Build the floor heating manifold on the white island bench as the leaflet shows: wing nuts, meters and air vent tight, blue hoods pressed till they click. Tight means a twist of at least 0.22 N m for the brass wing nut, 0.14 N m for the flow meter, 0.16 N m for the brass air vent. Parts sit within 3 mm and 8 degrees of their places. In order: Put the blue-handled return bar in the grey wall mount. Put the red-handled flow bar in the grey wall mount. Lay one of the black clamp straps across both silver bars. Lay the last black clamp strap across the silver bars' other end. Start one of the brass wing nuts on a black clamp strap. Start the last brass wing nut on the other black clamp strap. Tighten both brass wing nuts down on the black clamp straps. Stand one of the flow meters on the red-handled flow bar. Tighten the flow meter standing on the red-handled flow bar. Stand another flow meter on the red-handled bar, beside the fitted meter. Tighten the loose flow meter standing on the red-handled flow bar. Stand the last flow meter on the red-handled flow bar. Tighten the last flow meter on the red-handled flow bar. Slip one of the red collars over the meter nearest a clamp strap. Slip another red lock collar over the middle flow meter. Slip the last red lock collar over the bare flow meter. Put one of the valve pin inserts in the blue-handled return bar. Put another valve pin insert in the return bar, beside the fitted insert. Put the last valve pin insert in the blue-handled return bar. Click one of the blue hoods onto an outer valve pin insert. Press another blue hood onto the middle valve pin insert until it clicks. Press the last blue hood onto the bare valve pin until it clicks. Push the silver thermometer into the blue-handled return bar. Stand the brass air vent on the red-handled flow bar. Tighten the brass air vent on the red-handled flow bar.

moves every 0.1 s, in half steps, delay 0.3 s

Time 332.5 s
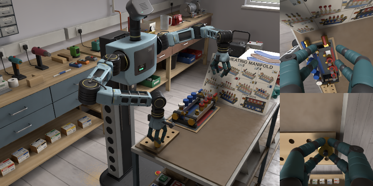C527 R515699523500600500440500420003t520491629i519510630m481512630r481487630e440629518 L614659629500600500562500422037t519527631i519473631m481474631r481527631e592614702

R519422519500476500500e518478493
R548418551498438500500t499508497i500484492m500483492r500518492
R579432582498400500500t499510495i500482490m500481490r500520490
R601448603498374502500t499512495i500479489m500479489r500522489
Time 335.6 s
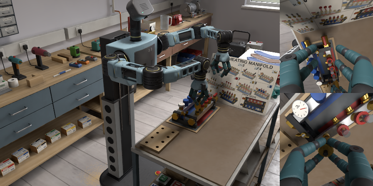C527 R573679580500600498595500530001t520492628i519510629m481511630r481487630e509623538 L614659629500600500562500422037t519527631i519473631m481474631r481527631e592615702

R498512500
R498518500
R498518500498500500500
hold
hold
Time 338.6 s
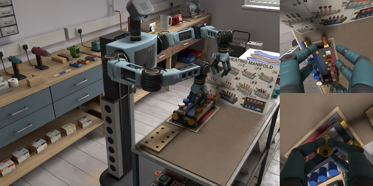C527 R573683579501600503400501499003t520491629i519510629m481512630r481486630e508625537 L614659630500600500562500422037t519527631i519473631m481474631r481527631e592614702

R496500502500660500500
R498500500500660500500
R498500500500658500500
R498500500500658500500
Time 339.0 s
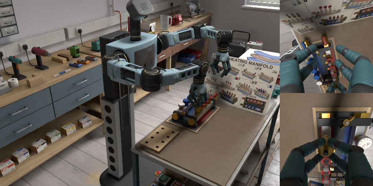C527 R573683580503600501434501575003t520491629i519510629m481512630r481486630e508625536 L614659630500600500562500422037t519527631i519473631m481474631r481527631e592614702

R498500500500658500500
R498500500502652500500
R498500500502612500500
hold
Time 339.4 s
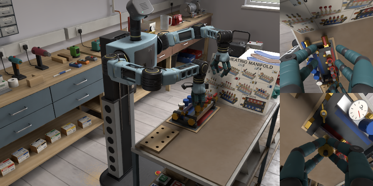C527 R573683580503600498515501599003t520491629i519510629m481512630r481486630e509625537 L614659630500600500562500422037t519527631i519473631m481474631r481527631e592614702

R496500498500526500500
hold
hold
hold
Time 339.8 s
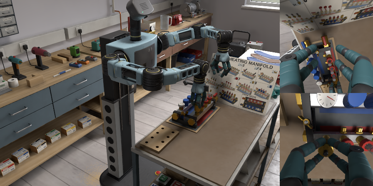C527 R573683580502600498559501581003t520491629i519510629m481512630r481486630e509625538 L614659629500600500562500422037t519527631i519473631m481474631r481527631e592614702

hold
R496502498502498502500t499503498i500490495m500489495r500512495
R496500496504496504500t499497500i500498498m500497498r500504498
Rt499490502i500508501m500506501r500495501
R496500496504494502500t499487502i500511501m500509501r500492501
R496500498502492500500t499487503i500511502m500510502r500491502
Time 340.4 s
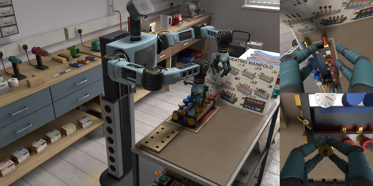C527 R573683580501600498560501580003t520491629i519511629m481512630r481487630e509625538 L614659630500600500562500422037t519527631i519473631m481474631r481527631e592614702

R496500500502484500500t499493501m500508501
R496500500500446500500t499498500i500503500m500503500r500497500
R498500500500402500500t500501500
R498498500500368500500i500499500m500499500r500501500
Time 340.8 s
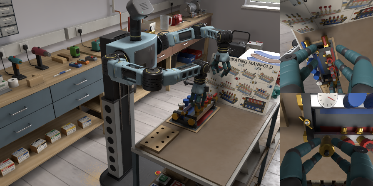C527 R573683579500600500557500582026t519478631i519521631m481521631r481479631e509625538 L614659629500600500562500422037t519527631i519473631m481474631r481527631e592614702

R498498500500352500500
R496498500500346500500
R496498500500344500500
R496500500500344500500
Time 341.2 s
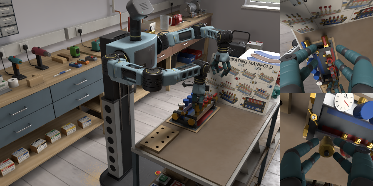C527 R573683579500600500510500600028t519478631i519522631m481522631r481478631e509625538 L614659630500600500562500422037t519527631i519473631m481474631r481527631e592614702

R496500500500344500500
R498500498500344500500
R498498498500344500500
R498498498500344500500
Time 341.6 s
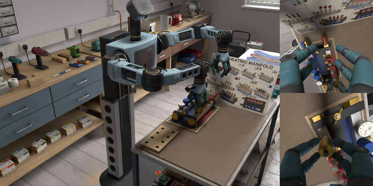C527 R573683580500600500432500573027t519479631i519521631m481522631r481479631e509625538 L614659629500600500562500422037t519527631i519473631m481474631r481527631e592614702

R496498500500344500500
R496498500500344500500
R496498500500344500500
R496500500500344500500
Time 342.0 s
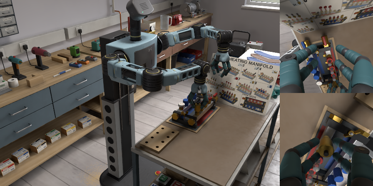C527 R573683579500600500400500496027t519479631i519521631m481522631r481479631e509625538 L614659629500600500562500422037t519527631i519473631m481474631r481527631e592614702

R498500500500344500500
R498500500502344500500
R498498500502344500500
R496498500502344500500
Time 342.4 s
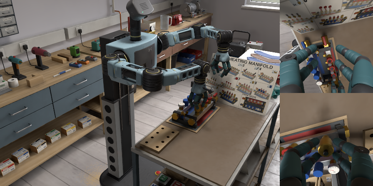C527 R573683579500600500437499422027t519479631i519521631m481522631r481479631e509625538 L614659630500600500562500422037t519527631i519473631m481474631r481527631e592614702

R496498500500344500500
R496498498500344500500
R498500498500344500500t500505500i500495500m500495500r500506500
R498500498500344500500
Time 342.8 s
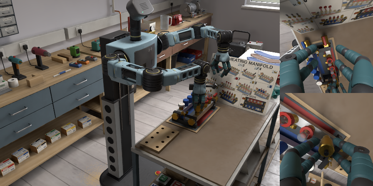C527 R573683580500600500518500402027t519479631i519521631m481522631r481479631e509626538 L614659629500600500562500422037t519527631i519473631m481474631r481527631e592614702

R498500500500344500500t500505500i500495500m500495500r500506500
R496498500500344500500t500505500i500495500m500495500r500506500
R496498500500352500500t500505500i500495500m500495500
R496498500500392500500t500503499i500496499m500496499r500505498
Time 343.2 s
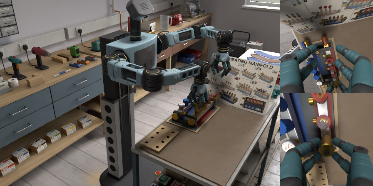C527 R573684579500600500586500449019t519483631i519518631m481518631r481483631e509626538 L614659630500600500562500422037t519527631i519473631m481474631r481527631e592614702

R498498500500438500500t500505497i500490496m500491496r500510495
Rt500508496i500484493m500486494r500516493
Rm500486493r500515493
R496498500m500487494
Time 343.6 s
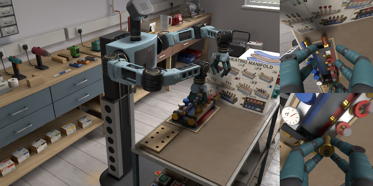C527 R573683579500600500598500520013t519487631i519515632m481515631r481486631e509626538 L614659629500600500562500422037t519527631i519473631m481474631r481527631e592614702

Rm500488495
Rt499507497m500489495
R496496500500498500500
R496496500500496500500
R496496500500494500500
R496498500500520500500
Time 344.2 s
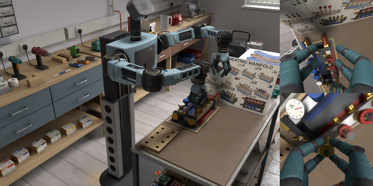C527 R573684579500600500597500526009t519488630i519513630m481512630r481489630e509626538 L614659629500600500562500422037t519527631i519473631m481474631r481527631e592614702

R496498500500568500500
R496498500500616500500
R496498500500644500500
R496498500500654498500e502494500
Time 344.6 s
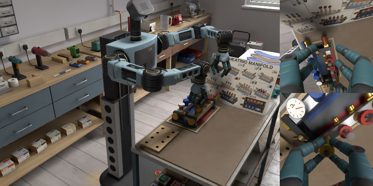C527 R573684579500600500597500523009t519489630i519513630m481512630r481489630e509626538 L614659629500600500562500422037t519527631i519473631m481474631r481527631e592614702

R496498500500658498500
R496498500500658498500
R496498500500658500500
R496498498500658500500
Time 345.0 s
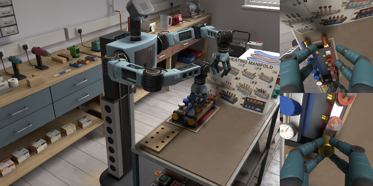C527 R573684579500600500587500450009t519489630i519513630m481512630r481489630e509625538 L614659629500600500562500422037t519527631i519473631m481474631r481527631e592614702

R496498498500660500500
R496498498500660498500
R496498498500660498500
R496498498500658498500
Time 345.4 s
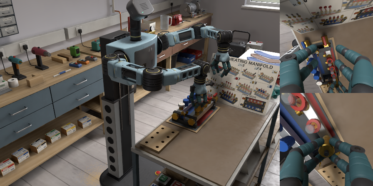C527 R573684580500600500518500402009t519488630i519513630m481512630r481489630e509625538 L614659630500600500562500422037t519527631i519473631m481474631r481527631e592614702

R496498498500658500500
R496498500500658500500
R496498500500660500500
R496498498500660500500
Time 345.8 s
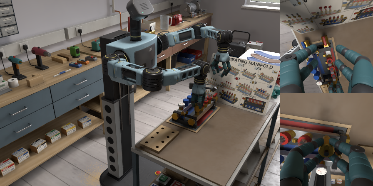C527 R573684580500600500437500423009t519488630i519513630m481512630r481489630e509625538 L614659630500600500562500422037t519527631i519473631m481474631r481527631e592614702

R496498498500658500500
R496498498500658500500
R496498498500658500500
R496496498500660500500
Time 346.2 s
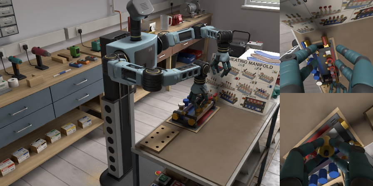C527 R573684580500600500400500499009t519488630i519513630m481512630r481489630e509626538 L614659629500600500562500422037t519527631i519473631m481474631r481527631e592614702

R496496498500660500500
R494498500500660500500e504494502
R494498500500658500500i500486493
R494498500500658500500
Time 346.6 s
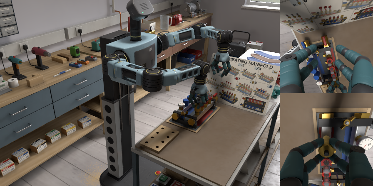C527 R574684579500600500434500575009t519488630i519513630m481512630r481489630e509626538 L614659630500600500562500422037t519527631i519473631m481474631r481527631e592614702

R496498500500658500500
R496496500500634500500
R496496500500586500500
R496496500500542500500
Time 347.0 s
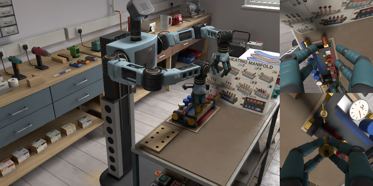C527 R573684579500600500515500599008t519488630i519513630m481512630r481489630e509625538 L614659629500600500562500422037t519527631i519473631m481474631r481527631e592614702

hold
hold
hold
R494496500t500505498i500489495m500491496r500510496
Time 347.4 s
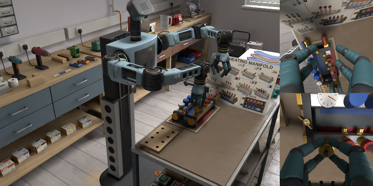C527 R573684579500600499559501581009t519488630i519513630m481512630r481489630e509625538 L614659629500600500562500422037t519527631i519473631m481474631r481527631e592614702

R494496500500496498500t500502500i500496499m500497499r500503499
Rt500499500i500501500m500501500r500499500
R494496500500494500500t500497500i500503500m500503500r500497500
R494498500502494500500t500495500i500505500m500505500r500495500
R494498502502484500500t500492500i500506500m500507500r500491500
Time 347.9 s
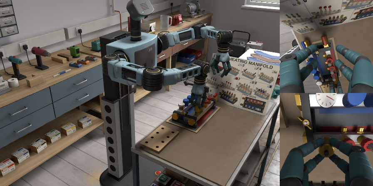C527 R573684579500600499559500581010t519488630i519514631m481513630r481488630e509625538 L614659629500600500562500422037t519527631i519473631m481474631r481527631e592614702

R496498502500446500500t499493501i500507500m500508501r500491500
R498500500500402500500i500504500m500508501
R498500500500368500500m500504501r500498501
R498500498500352500500m500501500
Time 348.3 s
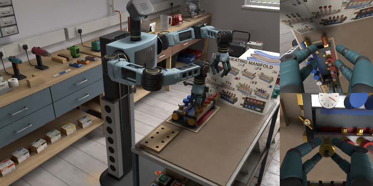C527 R573684580500600500551500586024t519481630i519520631m481519630r481480631e509625538 L614659630500600500562500422037t519527631i519473631m481474631r481527631e592614702

R496498500500346500500i500499500m500499500
R496498500500344500500m500498500
R496498500500344500500
R498500500500344500500
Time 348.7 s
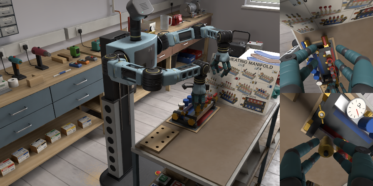C527 R573684580500600500478500598027t518479631i519522631m481523631r481478631e509625538 L614659629500600500562500422037t519527631i519473631m481474631r481527631e592614702

R498500500500344500500
R498500500500344500500
R496498498500344500500
R496498498500344500500
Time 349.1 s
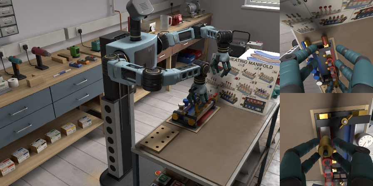C527 R573684580500600500412500548026t518479631i519521631m481522631r481478631e509625538 L614659630500600500562500422037t519527631i519473631m481474631r481527631e592614702

R496498498500344498500
R496498500500344498500
R496500500500344500500
R496500500500344500500
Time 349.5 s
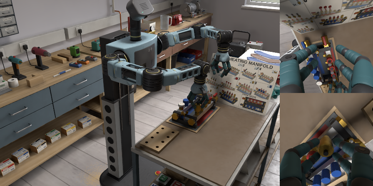C527 R573684580500600500406500465026t518479631i519521631m481521631r481478631e509625538 L614659629500600500562500422037t519527631i519473631m481474631r481527631e592614702

R498500500500344500500
R498498500500344500500
R498498498500344500500
R496498498500344500500
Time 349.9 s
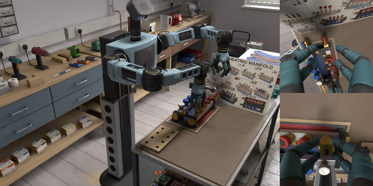C527 R573684580500600500465500406026t518479631i519521631m481521631r481478631e509625538 L614659630500600500562500422037t519527631i519473631m481474631r481527631e592614702

R496498498500344500500
R496498500500344500500t500504500i500495500m500495500r500506499
R498498500500344500500i500491500
R498500500500344500500t500504500i500496500m500495500
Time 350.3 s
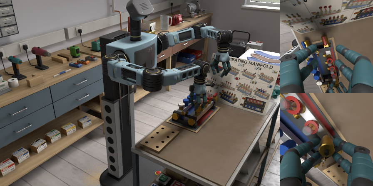C527 R573684580500600500548500412026t518479631i519521631m481521631r481478631e509625538 L614659630500600500562500422037t519527631i519473631m481474631r481527631e592614702

R498500500500344502500t500504500i500496500m500495500r500505500
R496500500500352502500t500504500i500502500m500495500r500504500
R496498500500392500500t500504500r500504500
R496498500500438500500t500501500i500497499m500497499r500502499
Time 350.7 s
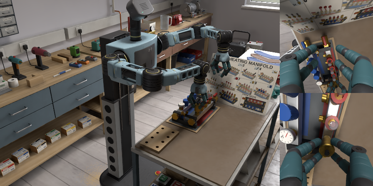C527 R573684580500600500598500478017t518483631i519516631m481516631r481484631e509626538 L614659629500600500562500422037t519527631i519473631m481474631r481527631e592614702

R496498500500474500500t500504498i500490497m500492496r500507497
Rt500507496i500483494m500486493r500513494
Rt500508496m500485493r500513494
Rt500509497i500485494m500485494r500513495
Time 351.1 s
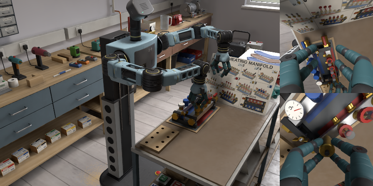C527 R573684579500600500597500525014t518486631i519516631m481514631r481487630e509625538 L614659629500600500562500422037t519527631i519473631m481474631r481527631e592614702

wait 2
R496498502500498500500t500507497
R496498502500496500500
hold
R496498500500522500500
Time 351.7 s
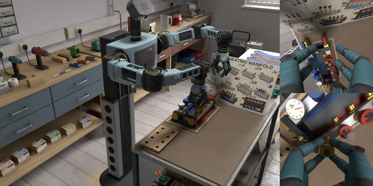C527 R573684579500600500596500526008t519489630i519513630m481512630r481489630e509626538 L614659629500600500562500422037t519527631i519473631m481474631r481527631e592614702

R496498500500570500500
R496498500500614500500
R494498500500644498500
R494498500500654498500
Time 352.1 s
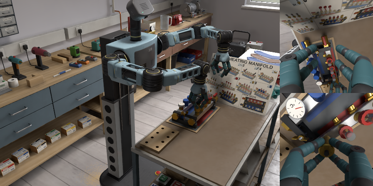C527 R573684579500600499597500523007t519489629i519512630m481512630r481489630e509626538 L614659629500600500562500422037t519527631i519473631m481474631r481527631e592614702

R496498500500658498500
R496498500500658498500e498494498
R496498500500658498500
R496498500500658498500
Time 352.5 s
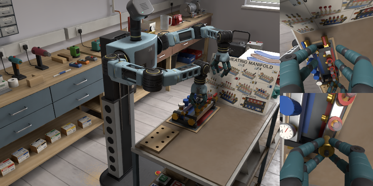C527 R573684580500600500587500450007t519489629i519512630m481512630r481489630e509626538 L614659629500600500562500422037t519527631i519473631m481474631r481527631e592614702

R496498500500660500500
R496498500500660500500
R496498500500660498500
R496498500500658498500
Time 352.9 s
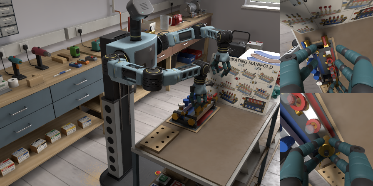C527 R573684580500600500519500402007t519489629i519512630m481511630r481489630e509625538 L614659630500600500562500422037t519527631i519473631m481474631r481527631e592614702

R494498500500658498500
R496498500500658500500
R496498500500660500500
R496498500500660500500
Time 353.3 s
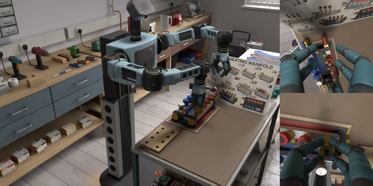C527 R573684580500600500437500423007t519489629i519512630m481511630r481489630e509625538 L614659629500600500562500422037t519527631i519473631m481474631r481527631e592614702

R496498500500660500500
R496498500500658500500
R494498500500658500500
R494498500498658500500
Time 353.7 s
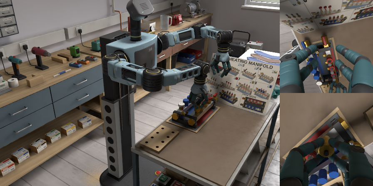C527 R573684580500600500400500499007t519489629i519512630m481511630r481489630e509626538 L614659629500600500562500422037t519527631i519473631m481474631r481527631e592614702

R494498500500658500500
R496498500500660500500
R494498500500660500500
R494498500500660500500
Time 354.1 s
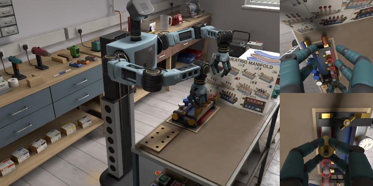C527 R573684580500600500434500575007t519489629i519511630m481511630r481489630e509626538 L614659629500600500562500422037t519527631i519473631m481474631r481527631e592614702

R494498500500658500500e502496502
R494498500500632500500
R494498500500586500500
hold
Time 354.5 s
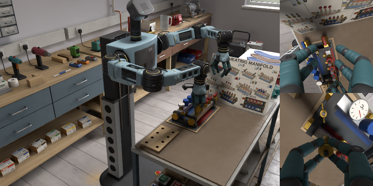C527 R573684580500600500516500599007t519489629i519511630m481511630r481489630e509626538 L614659629500600500562500422037t519527631i519473631m481474631r481527631e592614702

hold
hold
hold
Rm500487494r500513494
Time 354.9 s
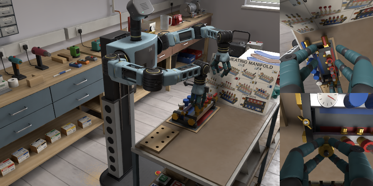C527 R573684580500600499559500581007t519489629i519511630m481511630r481489630e509625538 L614659629500600500562500422037t519527631i519473631m481474631r481527631e592614702

R494498500502496500500t499503499i500492497m500492496r500508496
Rt499495501i500502500m500503500r500498500
R494498500500494500500t499490502i500509501m500510501r500491501
R494498500500492500500t499490502i500510501m500510501r500489501
R494498500500482500500t500491501i500510501m500510501r500489501
